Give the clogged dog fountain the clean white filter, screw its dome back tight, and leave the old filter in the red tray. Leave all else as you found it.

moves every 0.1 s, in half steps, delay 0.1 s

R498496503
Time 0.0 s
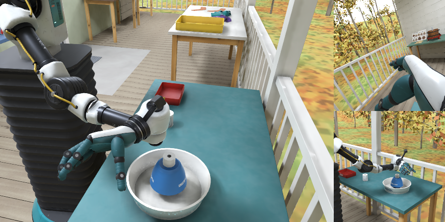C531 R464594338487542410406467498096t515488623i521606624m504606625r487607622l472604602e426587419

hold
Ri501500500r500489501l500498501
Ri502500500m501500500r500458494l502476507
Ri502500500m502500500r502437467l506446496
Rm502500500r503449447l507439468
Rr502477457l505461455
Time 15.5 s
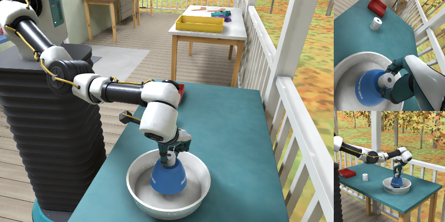C531 R505625388500600500550500586037t517521624i524573626m506572625r489543556l478542551e429576411

R497496505500572500500i500502500r500498506l500499503
R497496505500584500500r500499504l501499506
R498494503500592500500i500499500l501499504
R498496503500594500500r500500502
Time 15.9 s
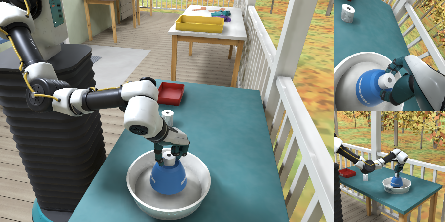C531 R504625388499600500586501550043t515518624i524576626m506575625r490540562l478540556e412588409

R499496504501598498500r500500502
R499498504501602498500r500500502l500500501
R501498503500606500500r500500502l500500501
R501498503499610502500r500500502
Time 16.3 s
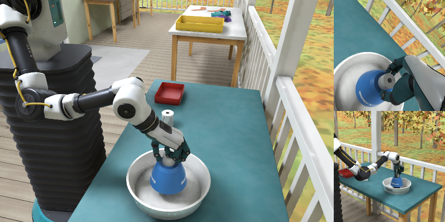C531 R504625388500600501599500484042t515518624i524575625m506575625r490540564l479539559e407598417

R501498503499614502500r500500502
R501498503499614502500
R501498503499614502500
R499498504498616503500
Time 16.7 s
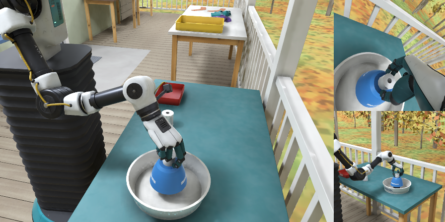C531 R504625388501600501558500418042t515518624i524575625m506575625r490540566l479539559e418600434

R499496504498614503500
R499496504501614503500
R498496503501606503500
R498494503501592503500
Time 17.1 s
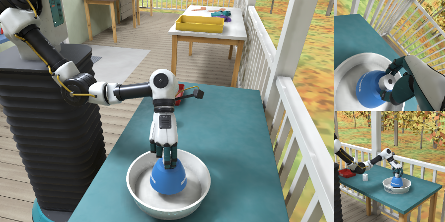C531 R504625388501600501482501402042t515518624i524575625m506575625r490540566l479539559e436589441

R496494502498564503500
R495494504499532502500
hold
hold
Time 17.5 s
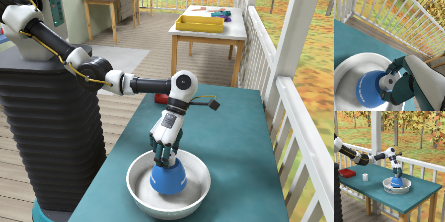C531 R504625388500600500447500415042t515518624i524575625m506575625r490540566l479539559e443581441

hold
R499496502t500505500i500495500m500495500
R501496503500498500500
Ri500495500m500495500
